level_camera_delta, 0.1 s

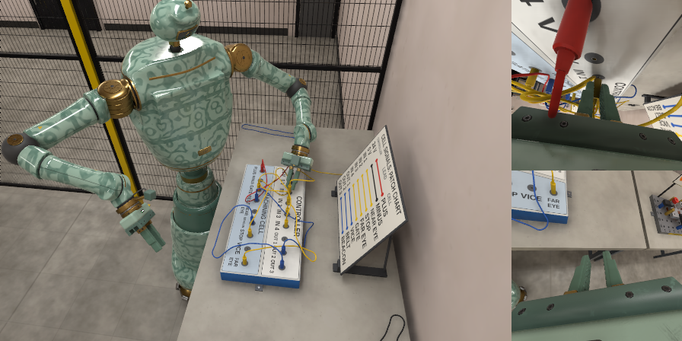R -299 837 621, 56 71 -44, -4 -50 -86, 22. L 108 947 965, -29 67 -68, 92 0 -39, 11. Base. Camera 1024, -2 67 74, 100 2 0

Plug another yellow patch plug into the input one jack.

R501500500 L501509500502500500489 B500500500
